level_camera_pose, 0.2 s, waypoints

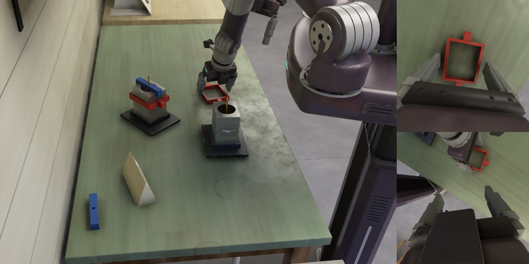R 194 568 1298, -25 92 -29, -76 0 65, 93. L 76 735 1239, -12 93 34, 94 0 34, 94. Base. Camera 767, 2 60 80, 100 -3 0
R549642575475592471424500565093 L519684560488593534594500534094 B500500500

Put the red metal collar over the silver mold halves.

R549642574475592471424500565093 L519686561487593534594500535094
